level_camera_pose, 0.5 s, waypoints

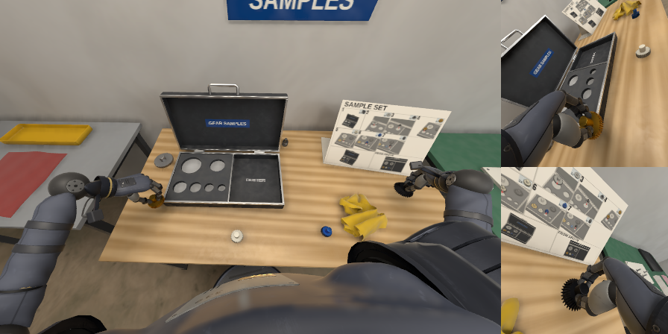R 608 560 313, 3 100 3, 58 -4 81, 15, tips 15 30 124, 24 61 125, 6 60 125, -10 43 56, -22 42 51. L -354 560 259, 3 100 2, -78 3 -62, 13, tips 15 -33 124, 24 -60 125, 6 -61 125, -10 -43 56, -22 -42 51. Base. Head -13 54. Camera 682, 0 81 58, 100 0 0
R652640328503600503558496581015t500500500i500500500m500500500r500500500l500500500 L412640315503600502422503438013t500500500i500500500m500500500r500500500l500500500 B500500500 E500500

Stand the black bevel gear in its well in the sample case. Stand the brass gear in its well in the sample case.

R621640334501600504539496592000t502520493i498488496m500491496 L416640324502600503448504414000t502478491i497510496m500512495l500500501
